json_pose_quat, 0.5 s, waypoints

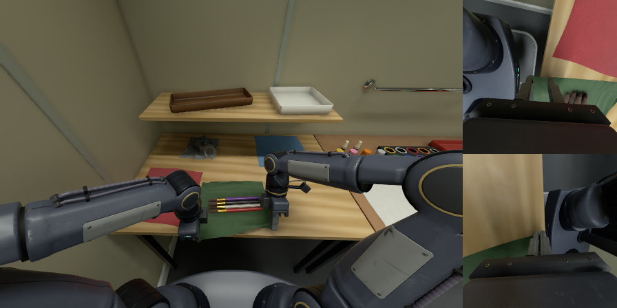R 279 -144 20, -47 0 -88, -88 0 47, 2. L 259 112 33, 0 0 -100, 100 6 0, 32. Base. Head 0 42. Camera 55 0 550, 74 0 -67, 0 -100 0
{"right": {"position": [0.279, -0.144, 0.020], "rotation": [0.171, 0.686, -0.686, -0.172], "gripper": 0.002}, "left": {"position": [0.259, 0.112, 0.033], "rotation": [0.001, -0.685, -0.728, -0.001], "gripper": 0.032}, "base": [0.000, 0.000, 0.000], "head": [-0.001, 0.735]}

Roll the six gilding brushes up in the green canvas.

{"right": {"gripper": 0.004}, "left": {"position": [0.252, 0.112, 0.029], "rotation": [0.001, -0.686, -0.728, 0.001], "gripper": 0.024}, "head": [-0.001, 0.736]}
